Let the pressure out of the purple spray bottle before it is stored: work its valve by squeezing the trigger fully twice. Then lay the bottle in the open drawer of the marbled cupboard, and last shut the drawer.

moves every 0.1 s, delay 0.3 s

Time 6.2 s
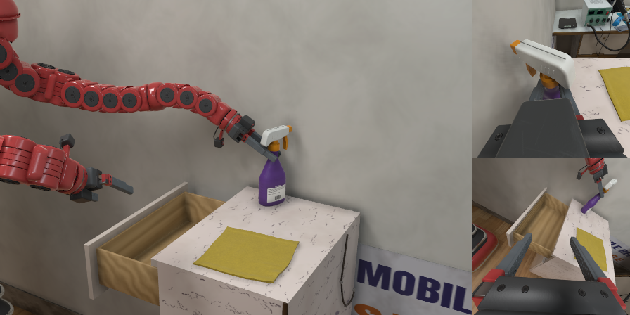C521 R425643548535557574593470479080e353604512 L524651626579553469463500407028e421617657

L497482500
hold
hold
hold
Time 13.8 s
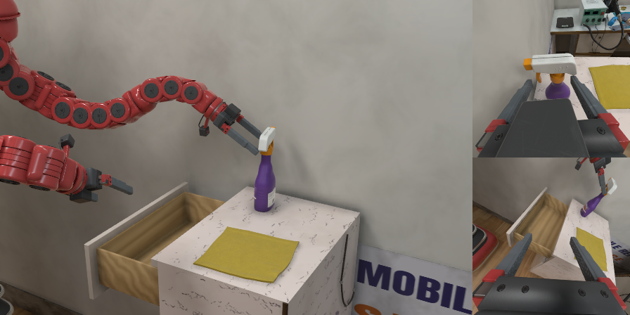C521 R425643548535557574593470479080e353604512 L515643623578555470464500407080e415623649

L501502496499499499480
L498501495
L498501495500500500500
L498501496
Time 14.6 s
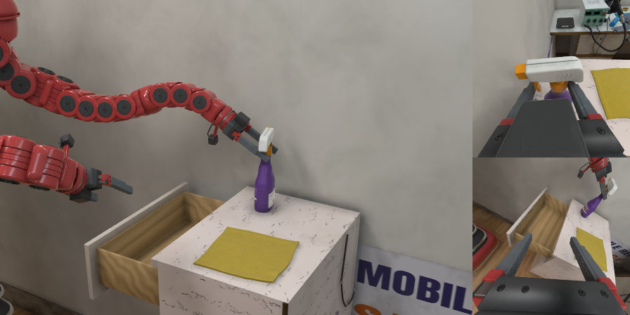C521 R425643548535557574593470479080e353604512 L520647620578554470464499407061e418621650

L499500500500500500490
hold
L499499501501500500500
L499499500501500500490
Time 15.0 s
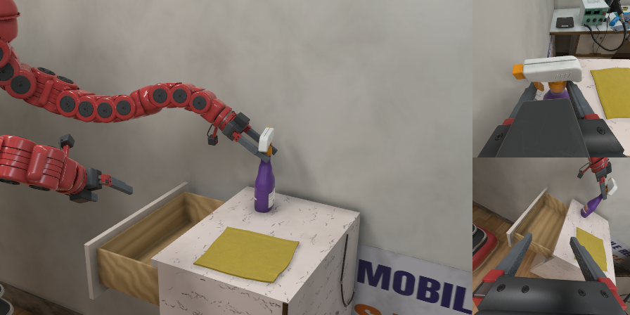C521 R425643548535557574593470479080e353604512 L520647620578554470464499407055e418621650

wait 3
L499499501501500500510
L499499501501500500505
hold
hold
L500500501501500500512
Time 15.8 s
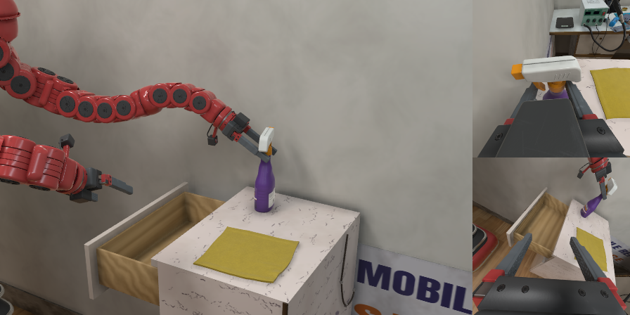C521 R425643548535557574593470479080e353604512 L520647619578554469464499407053e418621650

L500500503
L500501504500500500508
L500500505
L500499504
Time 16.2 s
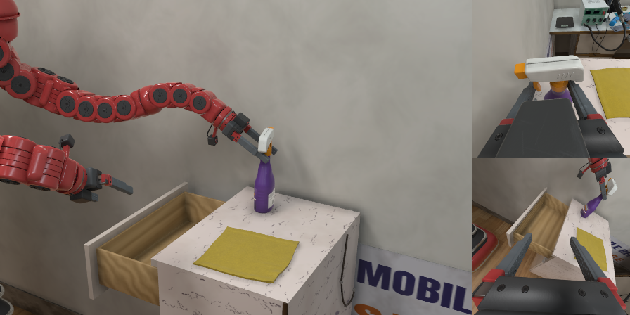C521 R425643548535557574593470479080e353604512 L520648620578555470464499407066e418621650

hold
hold
L498499499
L498499497500500500484
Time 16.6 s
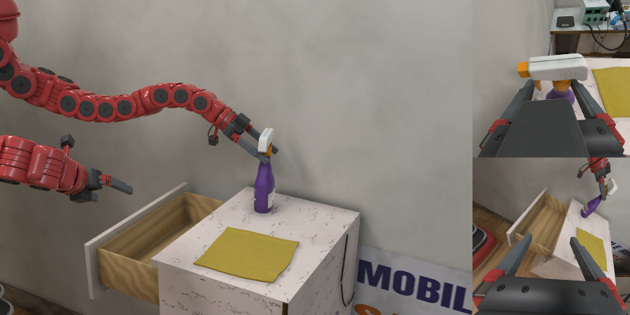C521 R425643548535557574593470479080e353604512 L520648621578555470464499407074e418621651

L497499496
L497498496
hold
hold
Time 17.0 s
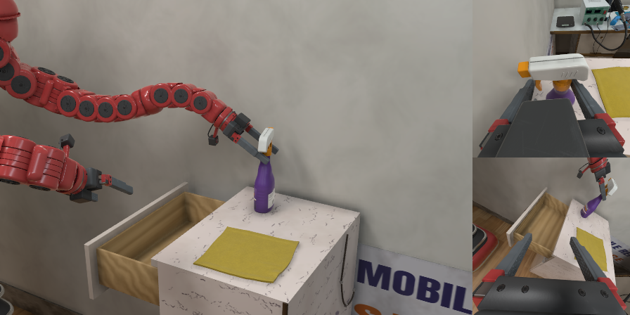C521 R425643548535557574593470479080e353604512 L520648621578555470464499407072e418621651

hold
L498498499500500499490
L498498499500500499490
L499498500500500499490
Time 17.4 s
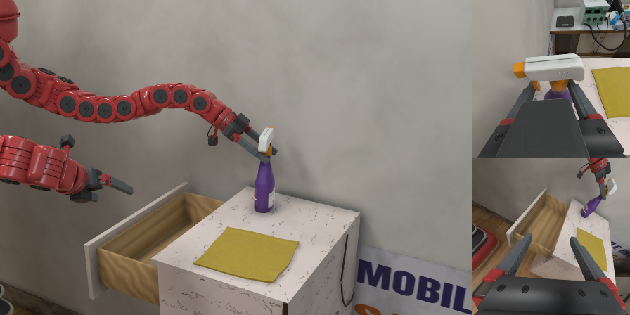C521 R425643548535557574593470479080e353604512 L520648620578555470464499407061e418621650

L499498500500500500490
hold
hold
hold
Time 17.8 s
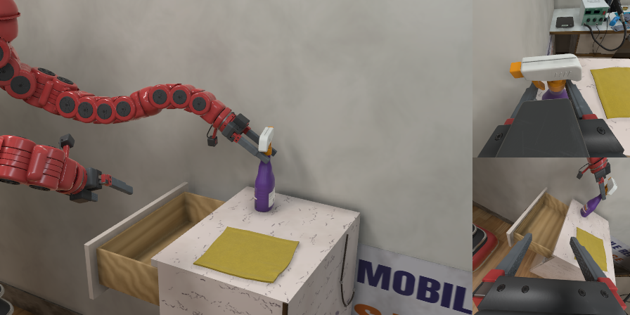C521 R425643548535557574593470479080e353604512 L520648620578554470464499407052e418622650

L499498500501500500490
hold
hold
hold
hold
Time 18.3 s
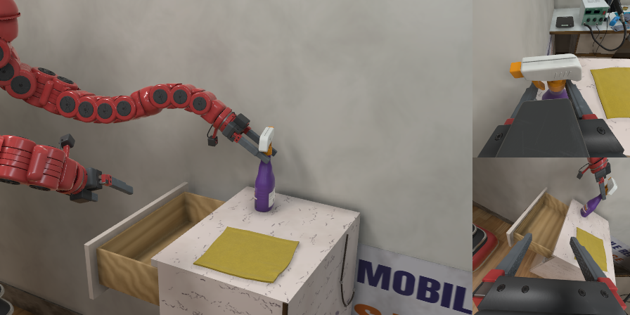C521 R425643548535557574593470479080e353604512 L520648620578555470464499407052e418621650

hold
L498498500
hold
hold
L498498500500500499510
L498498500500500499506
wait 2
